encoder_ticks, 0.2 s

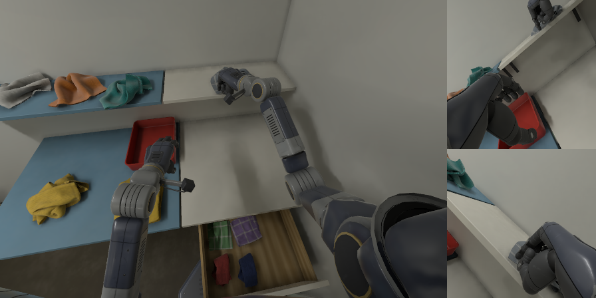R joints 17 48 -27 78 37 -49 -13, 708 -111 1099, 51 24 -82, 74 36 57, 0, tips 21 44 80, 16 54 126, 6 43 74, -10 40 66, -22 38 60. L joints -19 -3 0 128 -10 -61 9, 464 90 1021, 47 -8 -88, -87 15 -47, 66, tips 15 -6 124, 21 -87 126, 4 -87 126, -13 -87 122, -27 -90 109. Torso joints 637. Base. Head -10 52. Camera 111 -18 1491, 60 -10 -79, -17 -98 0
2243,2591,1735,2932,2474,1487,1895,0,21,44,80,16,54,126,6,43,74,-10,40,66,-22,38,60,1830,2018,2043,3509,1935,1355,2153,66,15,-6,124,21,-87,126,4,-87,126,-13,-87,122,-27,-90,109,637,0,0,2048,1935,2639

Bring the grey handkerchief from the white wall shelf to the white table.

2249,2567,1731,2961,2464,1470,1901,0,21,44,80,17,44,124,6,43,74,-10,41,66,-22,39,60,1830,2020,2043,3508,1934,1354,2153,66,15,-7,124,21,-87,126,4,-87,126,-13,-87,122,-27,-90,109,636,0,0,2048,1935,2639
